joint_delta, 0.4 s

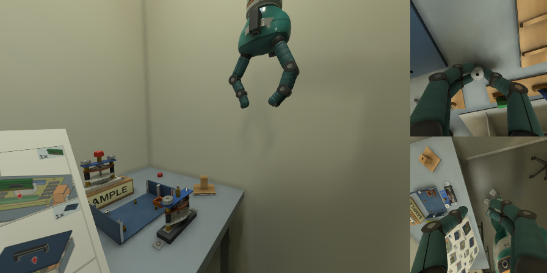R joints 106 70 -67 103 -68 102 26, 424 -206 321, 0 1 -100, -83 -55 0, 39, tips 0 -29 146, 12 28 146, -12 28 147. L joints 66 91 -80 97 -85 63 -48, 401 479 26, -1 0 -100, 38 -93 -1, 16, tips 0 17 145, 12 -16 146, -12 -16 146. Torso joints 479. Base. Camera 196 -27 277, 95 -29 -11, -29 -96 0

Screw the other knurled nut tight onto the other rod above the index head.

R500500500499500500500500t500500500i500500500m500499500 L553554546530540596492485t500491497i500506498m500506498 B500500500
